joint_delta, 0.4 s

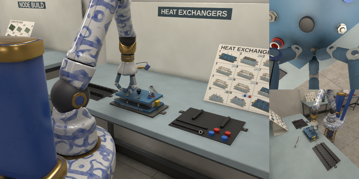R joints 34 25 32 110 -16 49 -165, 482 -52 82, 0 1 -100, -99 14 0, 8, tips 0 -11 132, 11 6 132, -10 5 132. Torso joints 504. Base. Camera -546 -354 496, 91 24 -35, 25 -97 -1

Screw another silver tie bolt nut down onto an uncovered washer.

R495506497507495487508492t500504498i496497497m504497497 B500500500
